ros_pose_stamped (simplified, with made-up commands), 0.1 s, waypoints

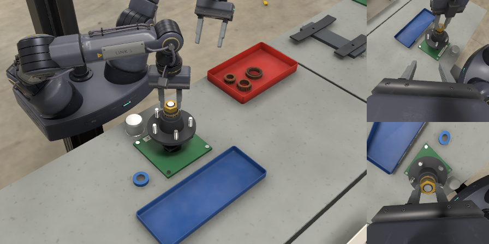R 464 41 189, 0 0 -100, -69 -72 0, 36. L 392 251 270, 34 -54 -77, -85 -53 0, 58. Base. Camera 1170 -499 994, -55 45 -70, 64 76 -1
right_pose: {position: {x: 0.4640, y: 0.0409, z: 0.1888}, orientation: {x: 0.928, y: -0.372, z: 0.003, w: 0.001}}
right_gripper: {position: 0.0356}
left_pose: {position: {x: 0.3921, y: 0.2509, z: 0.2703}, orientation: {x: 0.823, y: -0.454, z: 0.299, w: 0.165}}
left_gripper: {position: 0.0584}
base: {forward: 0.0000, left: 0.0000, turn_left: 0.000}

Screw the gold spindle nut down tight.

right_pose: {position: {x: 0.4645, y: 0.0397, z: 0.1882}, orientation: {x: 0.862, y: -0.507, z: 0.003, w: -0.001}}
right_gripper: {position: 0.0002}
left_pose: {position: {x: 0.3922, y: 0.2507, z: 0.2706}, orientation: {x: 0.825, y: -0.454, z: 0.294, w: 0.162}}
base: {forward: -0.0002, left: 0.0005, turn_left: 0.000}
